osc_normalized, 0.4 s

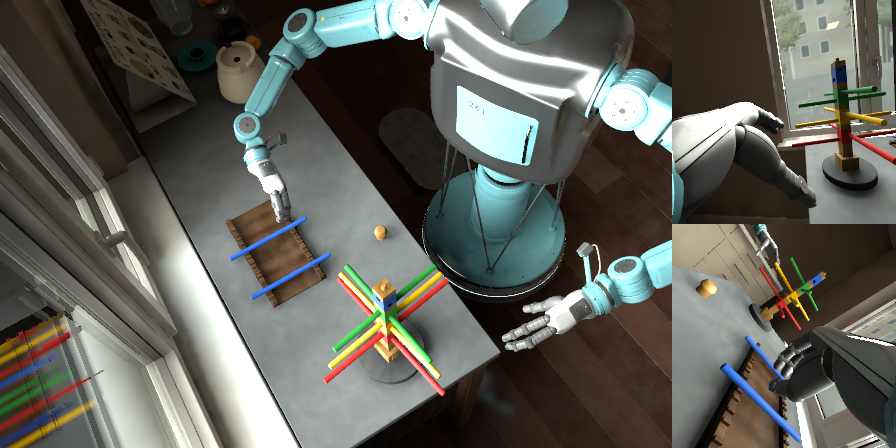R 546 -353 786, 38 30 -87, 36 82 44, 15, tips 15 32 124, 24 62 125, 6 62 125. L 527 268 895, 40 -64 -65, -87 -4 -49, 96, tips 15 12 123, 21 -106 124, 4 -106 125. Base. Camera 1021 340 2094, -35 -37 -86, -58 80 -11

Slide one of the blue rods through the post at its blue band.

[-0.003, -0.047, -0.146, -0.009, 0.004, -0.009, 0.70, 0.000, 0.000, 0.000, 0.000, 0.000, 0.000, 0.000, 0.000, 0.000, 0.000, 0.000, 0.000, 0.000, 0.000, 0.000, -1.00, 0.000, 0.000, 0.000, 0.000, 0.000, 0.000, 0.000, 0.000, 0.000, 0.000, 0.000, 0.000]
